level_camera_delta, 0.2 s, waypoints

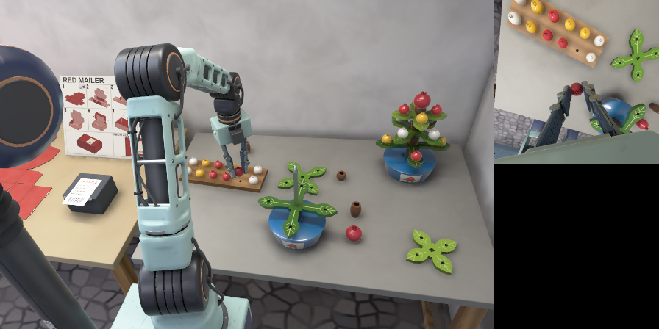R -102 743 866, 1 100 2, 92 -1 40, 27. Base. Camera 890, -6 64 76, 99 10 0

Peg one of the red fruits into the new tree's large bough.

R513491448499505500493 B500500500
